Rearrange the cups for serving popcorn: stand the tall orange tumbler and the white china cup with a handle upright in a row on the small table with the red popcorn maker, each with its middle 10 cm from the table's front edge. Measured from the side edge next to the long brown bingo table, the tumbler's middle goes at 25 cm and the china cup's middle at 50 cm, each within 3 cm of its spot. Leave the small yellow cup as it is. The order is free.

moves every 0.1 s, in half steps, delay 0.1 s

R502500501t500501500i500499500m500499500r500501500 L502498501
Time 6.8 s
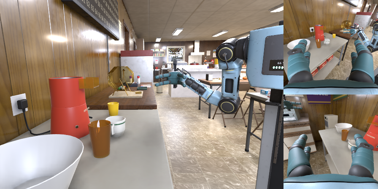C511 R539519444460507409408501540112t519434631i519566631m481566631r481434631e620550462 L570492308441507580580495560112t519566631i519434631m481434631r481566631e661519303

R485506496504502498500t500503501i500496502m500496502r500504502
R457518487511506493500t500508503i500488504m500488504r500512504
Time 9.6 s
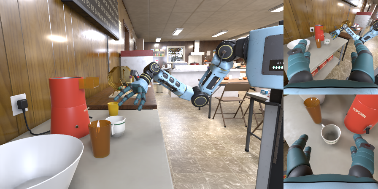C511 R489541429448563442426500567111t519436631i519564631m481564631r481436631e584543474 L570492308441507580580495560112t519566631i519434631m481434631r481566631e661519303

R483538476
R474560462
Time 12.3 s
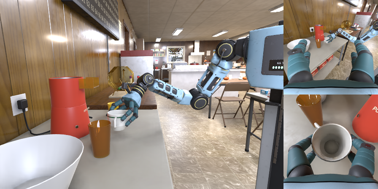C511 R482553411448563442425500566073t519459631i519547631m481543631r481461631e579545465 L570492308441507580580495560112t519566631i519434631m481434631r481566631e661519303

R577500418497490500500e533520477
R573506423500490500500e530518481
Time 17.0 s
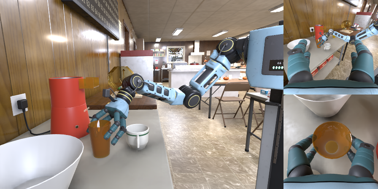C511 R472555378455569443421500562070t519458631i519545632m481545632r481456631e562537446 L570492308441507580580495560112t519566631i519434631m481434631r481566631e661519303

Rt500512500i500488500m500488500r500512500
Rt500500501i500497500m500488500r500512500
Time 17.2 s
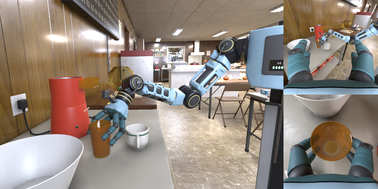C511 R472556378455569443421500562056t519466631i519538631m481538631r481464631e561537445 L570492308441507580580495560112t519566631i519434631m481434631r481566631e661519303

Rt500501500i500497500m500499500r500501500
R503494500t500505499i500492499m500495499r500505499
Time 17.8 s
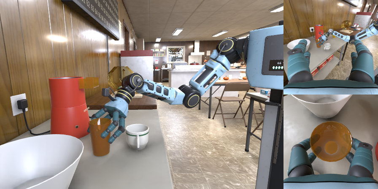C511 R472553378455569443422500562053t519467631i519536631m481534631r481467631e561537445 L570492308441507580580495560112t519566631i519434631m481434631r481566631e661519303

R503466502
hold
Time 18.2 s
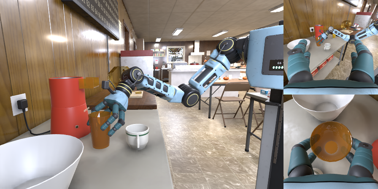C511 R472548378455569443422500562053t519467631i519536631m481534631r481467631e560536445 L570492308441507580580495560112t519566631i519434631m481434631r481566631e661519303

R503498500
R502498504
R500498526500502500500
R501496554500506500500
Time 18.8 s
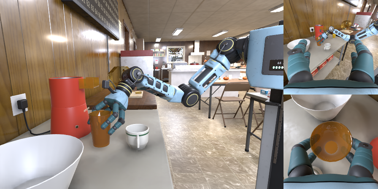C511 R472548381454569444422500563053t519467631i519536631m481534631r481467631e560536447 L570492308441507580580495560112t519566631i519434631m481434631r481566631e661519303

R524498625500514500500e541522568
R536498632501516498500e553526572
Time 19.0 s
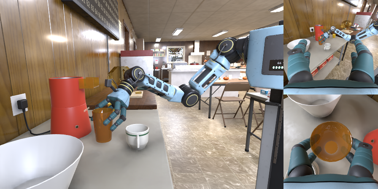C511 R472548390452569445424500566053t519467631i519536631m481534631r481467631e562538452 L570492308441507580580495560112t519566631i519434631m481434631r481566631e661519303

R550498633501518498500e567526573
R563498631501520498500e577526568
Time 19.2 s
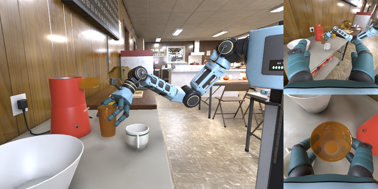C511 R475548401450569447427500569053t519467631i519536631m481534631r481467631e567540458 L570492308441507580580495560112t519566631i519434631m481434631r481566631e661519303

R571498627500520500500e586526562
R575500625502520501500e592522554
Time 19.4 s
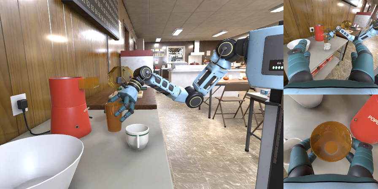C511 R479548412447569450431501573053t519467631i519536631m481534631r481467631e573542464 L570492308441507580580495560112t519566631i519434631m481434631r481566631e661519303

R578500624503520500500e595518547
R578502622501520498500e597514538
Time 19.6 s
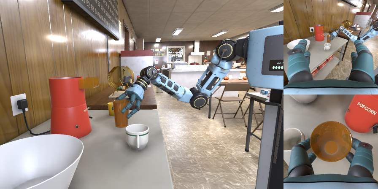C511 R485547422444568453435500576053t519467631i519536631m481534631r481467631e581544469 L570492308441507580580495560112t519566631i519434631m481434631r481566631e661519303

R577506616501518498500e596510530
R571512607501516498500e591508520
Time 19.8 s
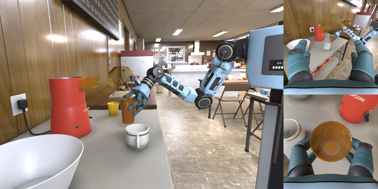C511 R490547430442568455439500579053t519467631i519536631m481534631r481467631e590546473 L570492308441507580580495560112t519566631i519434631m481434631r481566631e661519303

R561524588501512498500
R547534567501510498500
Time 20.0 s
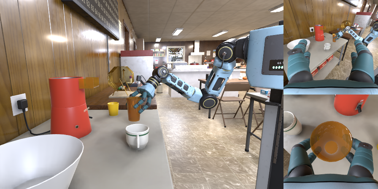C511 R498548442440569459444500583053t519467631i519536631m481534631r481467631e598547475 L570492308441507580580495560112t519566631i519434631m481434631r481566631e661519303

R528540542
R514538521t500507499i500490499m500491499r500508499
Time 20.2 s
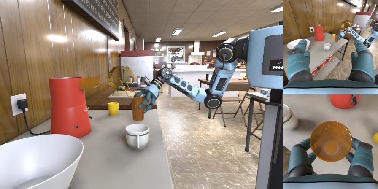C511 R502551448439569461446500584053t519467631i519536631m481534631r481467631e604547475 L570492308441507580580495560112t519566631i519434631m481434631r481566631e661519303

R507528508t500502500i500497500m500497500r500503500
Rt500499500i500501500m500501500r500499500
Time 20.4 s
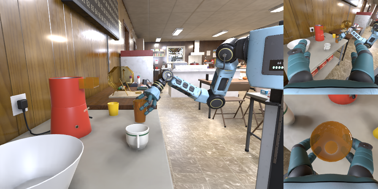C511 R503554451439569462447500585053t519467631i519536631m481534631r481467631e607547475 L570492308441507580580495560112t519566631i519434631m481434631r481566631e661519303

Rt500497500i500503500m500503500r500497500
Rt500495500i500505500m500505500r500495500
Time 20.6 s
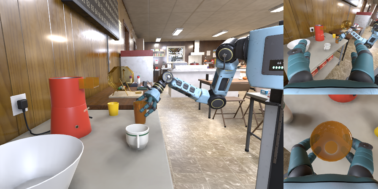C511 R503556451438569462447500585055t519466631i519538631m481535631r481466631e608547475 L570492308441507580580495560112t519566631i519434631m481434631r481566631e661519303

Rt500482500i500517500m500517500r500482500
Rt500479500i500519500m500519500r500479500
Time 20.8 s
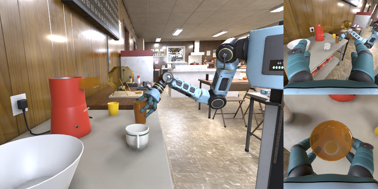C511 R503556451439569462447500585059t519464631i519539631m481537631r481464631e608547475 L570492308441507580580495560112t519566631i519434631m481434631r481566631e661519303

Rt500485500i500513500
Rr500492499
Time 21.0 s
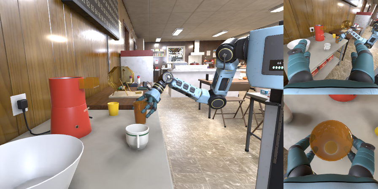C511 R503556451439569462447500585084t519450632i519551631m481548632r481452632e608547475 L570492308441507580580495560112t519566631i519434631m481434631r481566631e661519303

hold
hold
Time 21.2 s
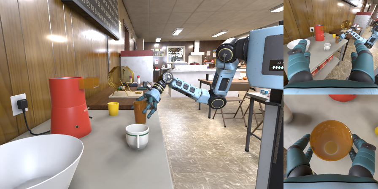C511 R503556451439569462447500585095t519444631i519556631m481555631r481444631e608547475 L570492308441507580580495560112t519566631i519434631m481434631r481566631e661519303

hold
R511486506t499490500i500510500m500511500r500490500
R520470513
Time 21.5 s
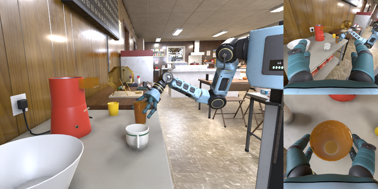C511 R503556451439569462447500585097t519444631i519556631m481556631r481444631e608547475 L570492308441507580580495560112t519566631i519434631m481434631r481566631e661519303

R534448522r500492500e510494510
R543432526e512492514
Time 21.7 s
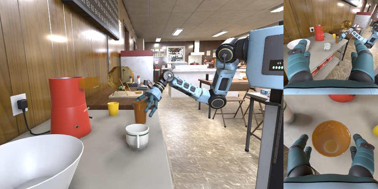C511 R505554452439569462447500585112t518435631i519564631m481565631r481436631e609547475 L570492308441507580580495560112t519566631i519434631m481434631r481566631e661519303

R552418531e511490519
R557410534e507488523
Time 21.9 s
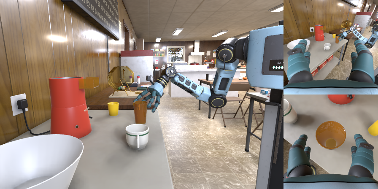C511 R509548454438569462448500585112t518434631i519566631m481566631r481434631e610546476 L570492308441507580580495560112t519566631i519434631m481434631r481566631e661519303

R558408536
R557412534
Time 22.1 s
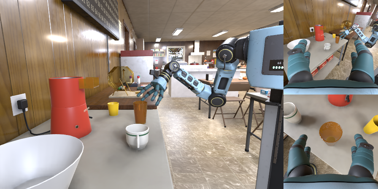C511 R514540457438569462448500585112t518434631i519566631m481567631r481434631e611545478 L570492308441507580580495560112t519566631i519434631m481434631r481566631e661519303

R551424529
R540438524
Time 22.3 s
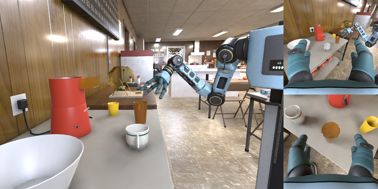C511 R518533460438569462448500585112t518434631i519566631m481567631r481434631e611544480 L570492308441507580580495560112t519566631i519434631m481434631r481566631e661519303

R526460515
hold
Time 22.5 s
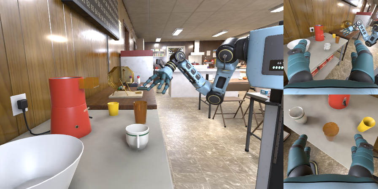C511 R521528462438569462448500585112t518434631i519566631m481567631r481434631e611543482 L570492308441507580580495560112t519566631i519434631m481434631r481566631e661519303

hold
hold
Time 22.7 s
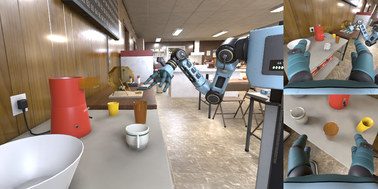C511 R522527462439569462447500585112t518434631i519566631m481567631r481434631e610542483 L570492308441507580580495560112t519566631i519434631m481434631r481566631e661519303

hold
hold
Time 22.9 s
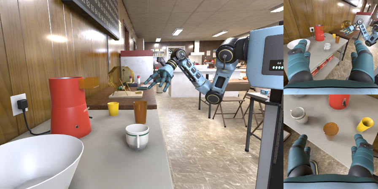C511 R522527462439569462447500585112t518434631i519566631m481567631r481434631e610542483 L570492308441507580580495560112t519566631i519434631m481434631r481566631e661519303

hold
hold
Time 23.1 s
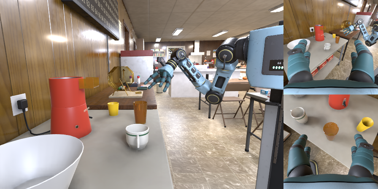C511 R522527462439569462447500585112t518434631i519566631m481567631r481434631e610542483 L570492308441507580580495560112t519566631i519434631m481434631r481566631e661519303

hold
hold
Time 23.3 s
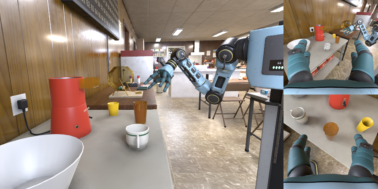C511 R522527462439569462447500585112t518434631i519566631m481567631r481434631e610542483 L570492308441507580580495560112t519566631i519434631m481434631r481566631e661519303

hold
hold
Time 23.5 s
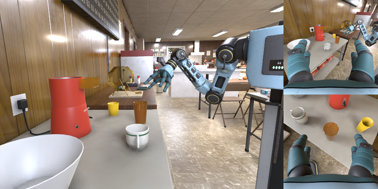C511 R522527462439569462447500585112t518434631i519566631m481567631r481434631e610542483 L570492308441507580580495560112t519566631i519434631m481434631r481566631e661519303

done
